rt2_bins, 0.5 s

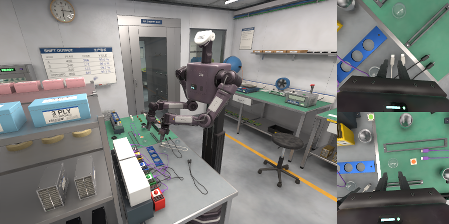R 370 -350 134, 27 -8 -96, -20 -98 2, 30. L 327 -203 72, 12 -21 -97, -87 -49 -1, 27. Base. Camera 997 784 790, -56 -74 -36, -79 61 -2

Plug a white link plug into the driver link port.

0 128 128 128 128 128 128 186 125 133 107 126 128 127 193 128 128 128
